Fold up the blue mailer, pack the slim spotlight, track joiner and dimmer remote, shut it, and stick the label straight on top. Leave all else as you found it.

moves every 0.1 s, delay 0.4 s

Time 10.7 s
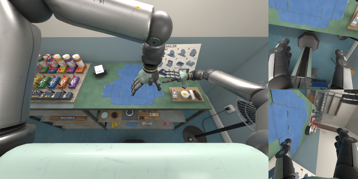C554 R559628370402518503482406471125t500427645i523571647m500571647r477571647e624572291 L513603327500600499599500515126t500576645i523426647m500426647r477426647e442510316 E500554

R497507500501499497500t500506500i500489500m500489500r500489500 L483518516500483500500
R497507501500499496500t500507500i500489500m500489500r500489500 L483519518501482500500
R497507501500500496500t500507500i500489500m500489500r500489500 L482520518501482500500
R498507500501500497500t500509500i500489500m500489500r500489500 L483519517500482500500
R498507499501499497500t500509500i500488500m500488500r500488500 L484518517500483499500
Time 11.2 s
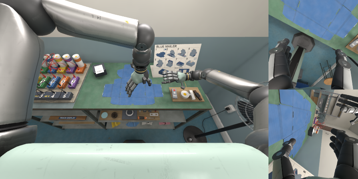C554 R558632370403524502476408469094t500441645i523553646m500553646r477553646e622571293 L503615338500600499587500550126t500576645i523426647m500426647r477426647e436518319 E500554

R497506500500499496500t500510500i500495500m500495500r500495500 L483519517501483500500
R497506501500500497500t500510500i500495500m500495500r500495500 L483518517501483500500
R497507500500500498500t500510500i500496500m500496500r500496500 L483519517500482500500
R498508500t500509500 L483519517500482500500
R498507500500500501500t500502500i500498500m500498500r500498500 L484518517501482500500
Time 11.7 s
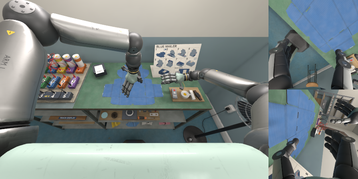C554 R557637371405530501471410469068t500451645i523537647m500537647r477537647e621571295 L494626348500600500565500576126t500576645i523426647m500426647r477426647e430527322 E500554

R497507500500501503500t500509498i500493499m500493499r500493499 L484518517501482500500
R497507500500501503500t500502500i500499500m500499500r500499500 L483519517500483500500
R498508500500500503500t500502500i500499500m500499500r500499500 L483520517500482500500
R497507501500500503500t500501500i500502500m500502500r500502500 L484519516500482500500
R497508501500501503500i500502500m500502500r500502500 L485520515501483500500
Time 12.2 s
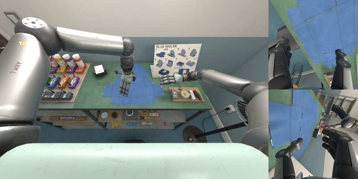C554 R556641372405530501471409469053t500461645i523533646m500533646r477533646e618574297 L486637358500600500536500593126t500576645i523426647m500426647r477426647e427535323 E500554

R498507500500501504500 L486524513501486500500
R498508500500500504500 L489530511500489499500
R497507500500500503500 L494538507500494499500e510524503
R497508500499501503500 L497542502
R498508500499501503500 L499525499501500500500
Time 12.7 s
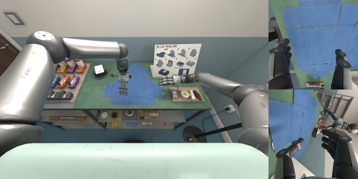C554 R556646373403524502476408470050t500464645i523533646m500533646r477533646e614580298 L477649367500600500506500600126t500576645i523426647m500426647r477426647e426545324 E500554

R497507500500501503500 L499509498
R497506500500501503500
R497507499500500503500
hold
hold
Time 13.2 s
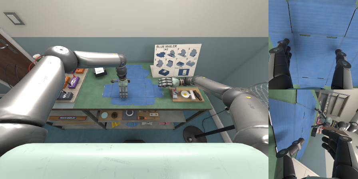C554 R555651374402518503482406471051t500465645i523533646m500533646r477533646e608586299 L476664369500600500500500600126t500576645i523426647m500426647r477426647e429554324 E500554

hold
hold
hold
hold
L498498498
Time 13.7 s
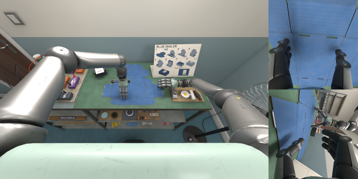C554 R554653374401515503484406471051t500465645i523533646m500533646r477533646e605589301 L476664369500600500500500600126t500576645i523426647m500426647r477426647e429554324 E500554

hold
hold
hold
L498503499
L495509499
L495512499
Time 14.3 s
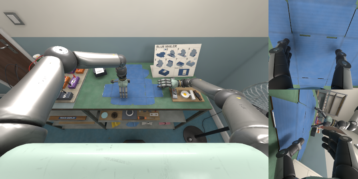C554 R554653374401515503484406471051t500465645i523533646m500533646r477533646e605589301 L476664369500600500500500600126t500576645i523426647m500426647r477426647e428554324 E500554

L497509499
L499507498
L499508498
L499509495
L499509488
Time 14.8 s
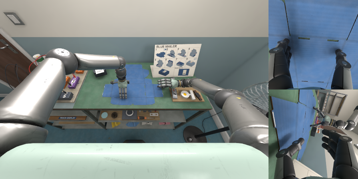C554 R554653374401515503484406471051t500465645i523533646m500533646r477533646e605589301 L474667369500600500500500600126t500576645i523425646m500426646r477426646e429556324 E500554

L499510480
L499510474t500498501
L499510469
L499510467t500496501
L499510465t500496502
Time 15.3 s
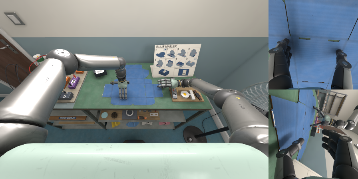C554 R554653374401515503484406471051t500465645i523533646m500533646r477533646e604589301 L474668365500600499500501600126t500578644i523426647m500426647r477426647e427557324 E500554

L499510464t500496502
L499510464t500495502
L499510465t500495502
L499510466
L499510468t500494503
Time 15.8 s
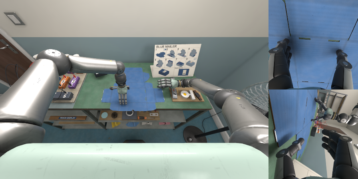C554 R554653374401515503484406471051t500465645i523533646m500533646r477533646e605589301 L475668351500600499499501600126t500578644i523426647m500426647r477426647e420556323 E500554

L499510471
L499509474t500492504r500499500
L498509478t500491504
L498509481t500490504m500499500
L498510486t500489504
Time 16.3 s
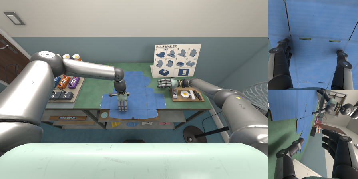C554 R554653374401515503484406471051t500465645i523533646m500533646r477533646e605589301 L476668337500600500500500600126t500579643i523427647m500427647r477427647e415557322 E500554

L498509492t500489505
L498509495t500488505i500499500m500499500
L498509495
Lt500488505
Lt500487505
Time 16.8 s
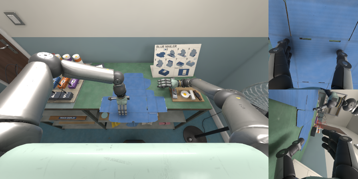C554 R554653374401515503484406471051t500465645i523533646m500533646r477533646e605589301 L476668333500600500500500600126t500579644i523426647m500426647r477426647e414558321 E500554

hold
R495499499 L498509494503500500500
R489500501 L498508493509500500500t500487504m500501500
R485501502 L498507492514500500500t500487504i500501501
R483501502 L498507491515500500500i500502501r500502501
R479501501 L498507492512500500500m500502501r500503501
R472500500 Li500503501m500503501
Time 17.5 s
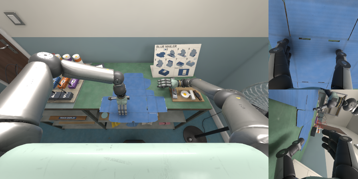C554 R552653375401515503484406471051t500465645i523533646m500533646r477533646e604589301 L476668333500600506500494600126t500576645i523424646m500424646r477424646e413558321 E500554

R465499499 L498509496503500500500
R463499499 Lt500490504m500502501
R464499499 Lt500491504r500502501
R464499499
R471494496502499498500t500501500 L498510498497500500500t500491503r500502501
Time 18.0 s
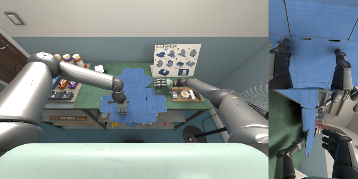C554 R541654376401515503485406471051t500465645i523533646m500533646r477533646e602591303 L476667333500598521500479598126t500574645i523426646m500426646r477425646e413558321 E500554

R485487489507496495500 L498511499491500500500
R495480482512495493500 L498512499487500500500t500492503
R498478475514495495500t500504500 L498513499485500500500t500492503
R499479472515496497500 L498512498488500500500
R499482471516496497500t500507500
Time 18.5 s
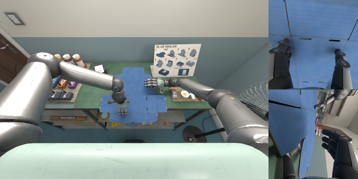C554 R524652374402519501482408466052t500463645i523533646m500533646r477533646e603590302 L476667333500599516500484599126t500574645i523426647m500426647r477426647e413558321 E500554

R498485468515495496500 Lt500492503
R498489465515495496500t500508499 L497510496498499500500
R499494472512496498500t500508499 Lt500493503
R499497485t500508499 Lr500503501
R501507502499500499500
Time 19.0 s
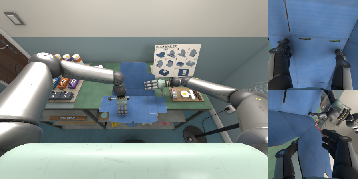C554 R524643359404527500478423440053t500462645i523533646m500533646r477533646e619579293 L476668333500600502501498600126t500575645i523426647m500426647r477426647e413558321 E500554

R504522517495501498500 Lt500493502
R510532523493502497500
R519533519492503496500 Lt500494502
R524522505492504496500t500500499
R523504488494505497500t500500499
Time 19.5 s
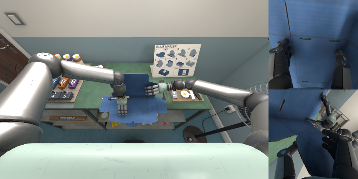C554 R525645356405530500477429434046t500469645i523533646m500533646r477533646e621579293 L476668334501600501501499600126t500575645i523426647m500426647r477426647e413559322 E500554

R509491477496506498500t500499500e523489479 Lr500502501
R487485475496507498500
R469487481495507498500t500500501
R459496489495508498500 Lt500494503
R458507500495508498500t500501500
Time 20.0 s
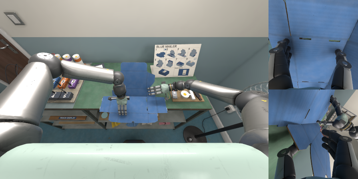C554 R534653355406535504469423445048t500467644i523533646m500533646r477533646e623579289 L476668333500600501501499600126t500575645i523426647m500426647r477426647e413558321 E500554

R463518509495507498500
R474519512497506498500
R488510506 Lt500495502
R498502502500501500500t500499499 Lr500502500
Li500500501
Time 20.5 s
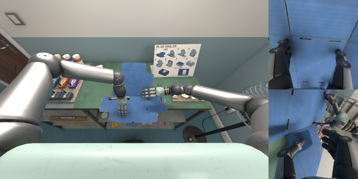C554 R518652352409539512460420456049t500467645i523533646m500533646r477533646e621583290 L476668334501600501501499600126t500575645i523427647m500426647r477426647e413558322 E500554

Rt500498500
Rt500497500 Lm500501501
Lr500501501
R499499499
Rt500498501 Li500501499m500501500
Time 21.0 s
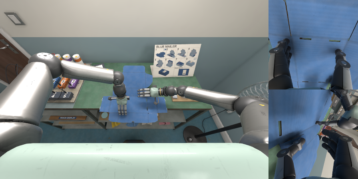C554 R513657354410540515457419459048t500467644i523533646m500533646r477533646e619585291 L476668333501600501501499600126t500575645i523426647m500426647r477426646e414558322 E500554

R505492497498502500500t500498501
R517478492495505500500 Lt500496501
R528468490493508499500
R535467490493509499500
R535474487493509500500t500501500
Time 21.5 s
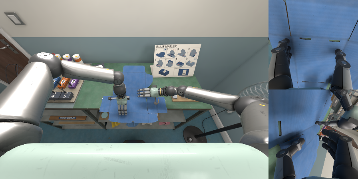C554 R514655353410540516457419460050t500465645i523533646m500533646r477533646e620585289 L476668333500600501501499600126t500575645i523426646m500426647r477426646e414558322 E500554

R531486476492509502500 Li500500501
R526497465492508503500
R519507459493506504500
R515512456494505504500
R513514455494505504500
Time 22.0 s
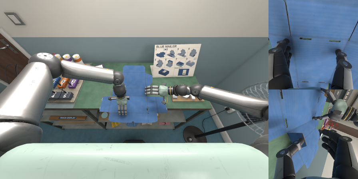C554 R530642348413543524452416477051t500464645i523533646m500533646r477533646e635573273 L476668333501600501501499600126t500576644i523426646m500426647r477426646e413559322 E500554

R514514455494506504500 Lr500502501
R514514455494506505500 Lt500496502
R513517458495505504500
R511525462495504504500 Lt500495503m500500501
R508534474496503503500e497512503
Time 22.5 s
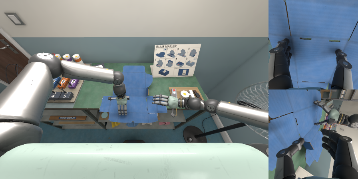C554 R541648322414540530456410496050t500465645i523533646m500533646r477533646e641567255 L476668334501600501501499600126t500576644i523426647m500426647r477426647e413559322 E500554

R503543487
R491537499 Lr500501501
R470518503 Lt500496502
R461493504500500499500 Lm500500499
R473472500499498498500
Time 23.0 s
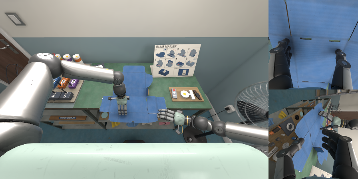C554 R547661306413537533462408505050t500465645i523533646m500533646r477533646e641571253 L476668334501600501501499600126t500575645i523426647m500426647r477426647e413559322 E500554

R482463497499497497500
R477465496499496496500
R467475497498495496500 Lt500497501r500502500
R460490500498495497500t500503499
R459505502499495497500e486522529
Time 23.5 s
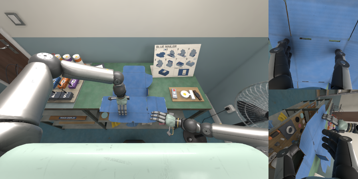C554 R535661307413539531461408505051t500464645i523533646m500533646r477533646e640574256 L476668334501600501501499600126t500575646i523426647m500426646r477426647e413559322 E500554

R465520504499495497500t500503499 Lt500496501i500501500
R476524505498496497500t500502500 Lt500496501
R488514502
Li500501500
Lm500501501
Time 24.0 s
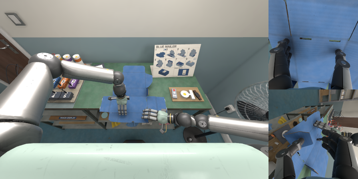C554 R515657307414546522454411503049t500466644i523533646m500533646r477533646e635581267 L476668334501600501501499600126t500576645i523426647m500426646r477426646e413558322 E500554

hold
Rt500498500
Rt500498501
Rt500497501 Li500501501
hold
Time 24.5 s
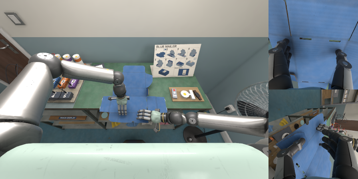C554 R512660307414547520452412504048t500468644i523533646m500533646r477533646e632584269 L476668334501600501501499600126t500576644i523426646m500426647r477426646e414559322 E500554

R500501501
R500502501
Rt500496500 Lt500495502
hold
Lt500495503
Rt500498501
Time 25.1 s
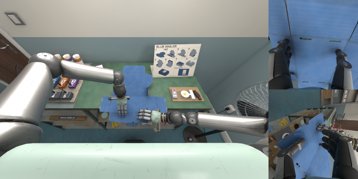C554 R512661308414547520452412504048t500467645i523533646m500533646r477533646e632584269 L476668334501600501501499600126t500576644i523426646m500426647r477426646e413559322 E500554

R507488499501501500500t500500501
R519471497t500505500i500498500m500498500r500498500 Lr500501501
R530463497502504501500t500510498i500495500m500495500r500495500
R536465499503509501500t500499499i500499500m500499500r500499500
R541475501503512502500t500497500i500499500m500499500r500499500
R545488502503512503500i500501500m500501500r500501500
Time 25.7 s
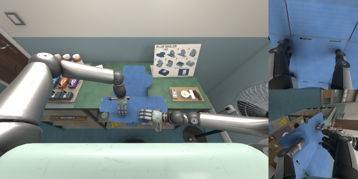C554 R516655307414547521452412504047t500468645i523533646m500533646r477533646e636579266 L476668333501600501501499600126t500576645i523426646m500426647r477426646e414558322 E500554

R545504502502512504500 Lt500495501
R545517502501512504500
R544524502501512504500
R542527502501512503500 Li500501501
R533532506501509502500
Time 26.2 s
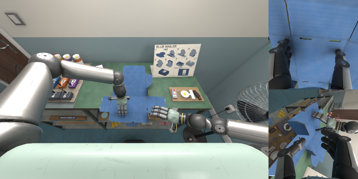C554 R542646308419542542458410510045t500468645i523531646m500531646r477531646e644562248 L476668334501600501501499600126t500576645i523426646m500426647r477426647e413559322 E500554

R522540511500505501500
R508533524500502501500 Lr500502501
R498517538500501500500e492522522
R493492533500499498500e498501513 Lt500495503
R492468516499496496500e505478499
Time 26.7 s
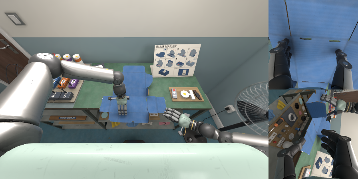C554 R560664312425538554464408515045t500468645i523531646m500531646r477531646e642567248 L476668334501600500501500600126t500576644i523426647m500426647r477426647e413559322 E500554

R490456503499494495500e508469488 Lm500502501
R485453501499493496500 Lm500502500
R479457503499492496500
R473460505499492495500t500501500
R467465505499492495500 Lt500495502
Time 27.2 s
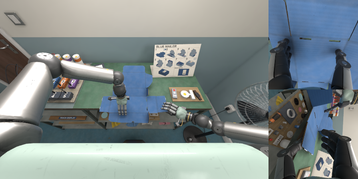C554 R557655323424541550460409513046t500467645i523531646m500531646r477531646e643565251 L476668334501600501501499600126t500576645i523426647m500426647r477426647e413559322 E500554

R462469505499492495500 Li500501500r500502500
R458476505499492496500t500502500 Lm500501501
R455483504499493496500
R454489504499493495500
R453492503499493495500t500502500
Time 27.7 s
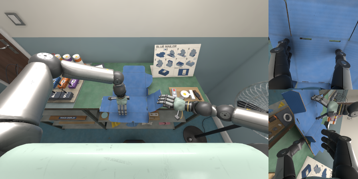C554 R540634326421549537450414508047t500466645i523531646m500531646r477531646e643560251 L476668334501600501501499600126t500576645i523426647m500426646r477426647e413559322 E500554

R465495502499495497500
R485497501
Lm500502501r500502501
hold
hold
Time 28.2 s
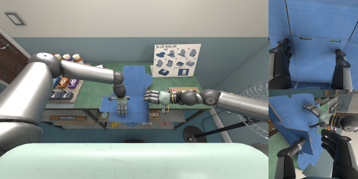C554 R519630327421555527444418504046t500468645i523531646m500531646r477531646e638568269 L476668333501600501501499600126t500576645i523426646m500426646r477426646e414559322 E500554

R504493500498499499500
R515481501496497497500 Lt500495501
R522473501495495496500
R523472501495495496500 Li500502501r500502502
R515482502495496493500 Lt500494502
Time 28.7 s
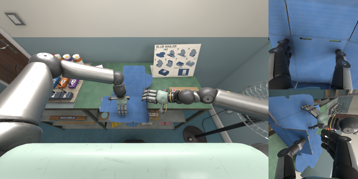C554 R521627327421557525443418505045t500468645i523531646m500531646r477531646e638567269 L476668333501600501501499600126t500576645i523426646m500426646r477426646e413559322 E500554

R500500503496497489500t500499500e492495524
R490512504496497486500 Lt500494503
R487514505496497484500
R488514504496498484500 Lm500503501r500503500
R489515504497498485500
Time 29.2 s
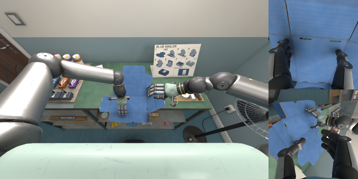C554 R528619328427566515434425507045t500468645i523531646m500531646r477531646e638560270 L476668334501600500501500600126t500576644i523426646m500426646r477426647e413559322 E500554

R489515504497497485500 Lt500494503
R490515504497497485500
R489518504497498484500
R489523504498498484500
R489525504499497485500
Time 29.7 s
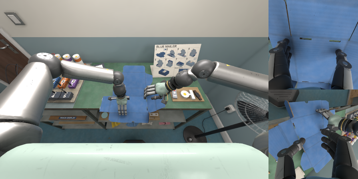C554 R523628330450586506414450507046t500468645i523531646m500531646r477531646e626560292 L476668333501600501501499600126t500576645i523426647m500426646r477426646e413559322 E500554

R489526504499497485500e458499532 Lt500493503
R490527504499498484500e455491531
R491527504500498484500e452484529
R490528503500498485500e448483526
R488528503499498486500e446488522
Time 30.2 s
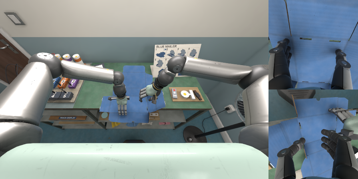C554 R518642333477597501403477505046t500468645i523531646m500531646r477531646e606560311 L476668333501600501501499600126t500576645i523426647m500426646r477426646e414559322 E500554

R484531503499498490500e451503516 Le502504500
R478535502e463519508 Lr500503502
R481531500e474519504 Lm500502502
R492518499e489512501 Lt500494502m500503502
R498509499501500500500 L492498499499497496500t500494500i500505500m500505500r500505500
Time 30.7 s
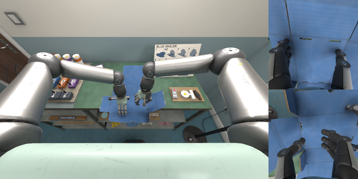C554 R512658335500600499400500501046t500468645i523531646m500531646r477531646e580555324 L477668333501600501501499600126t500576645i523426647m500426646r477426646e414558322 E500554

R500507500 L483480501498494490500t500492500i500508500m500508500r500508500
R499506499 L478468506498491486500t500491499i500510500m500510499r500510499
L480469509498490485500t500491499i500510499m500510499r500510499
Rm500501501r500501501 L484478510496489486500t500492500i500510500m500510500r500510500
Ri500501501 L489485510494489487500t500493500i500510500m500510500r500510500
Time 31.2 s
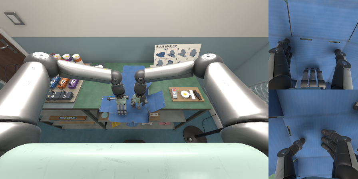C554 R508666334500600500400500501046t500467645i523531646m500531646r477531646e572561324 L473664333507600499496501600121t500570646i523431647m500431647r477431647e405556318 E500554

Rt500502500 L490489511494488487500t500494500i500510500m500511500r500511500
Ri500502501m500502501 L490491510494488487500t500494500i500511500m500511500r500511500
Rr500502501 L489491510494488487500t500493500i500512500m500511500r500511500
Rm500503501r500503501 L489491511494488487500t500492499i500512500m500511500r500512500
Rt500503500i500503501 L490491512494488488500t500491499i500512500m500512500r500512500
